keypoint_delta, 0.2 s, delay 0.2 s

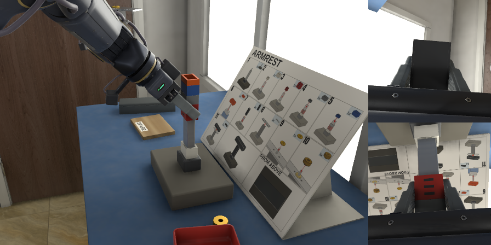R 12 284 686, 67 71 21, -30 0 95, 40. L -218 223 1185, 46 50 73, -85 0 53, 49. Base. Camera 467, 0 42 91, 100 0 0

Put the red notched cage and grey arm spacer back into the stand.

R500555500488500538512500463 L500499500508501495492501506 B500500500
